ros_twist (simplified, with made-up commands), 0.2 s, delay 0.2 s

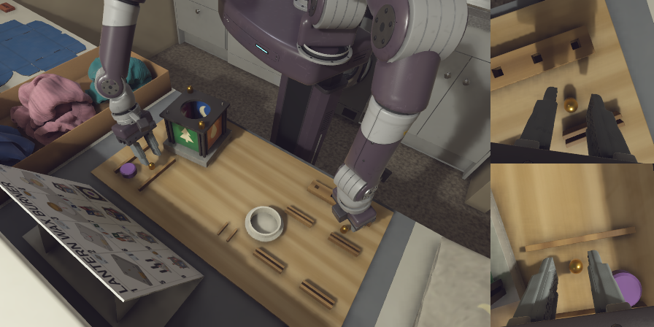R 481 34 65, -11 32 -94, 94 34 0, 34. L 140 483 64, -34 5 -94, 17 99 -1, 34. Base. Camera 595 617 720, -39 -50 -78, -83 56 6

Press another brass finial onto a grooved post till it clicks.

right_twist: {linear: {x: 0.000, y: -0.003, z: 0.000}, angular: {x: 0.00, y: 0.00, z: 0.00}}
right_gripper: {position: 0.034}
left_twist: {linear: {x: 0.000, y: -0.003, z: 0.000}, angular: {x: 0.00, y: 0.00, z: 0.00}}
left_gripper: {position: 0.034}
cmd_vel: {linear: {x: 0.000, y: 0.000}, angular: {z: 0.00}}
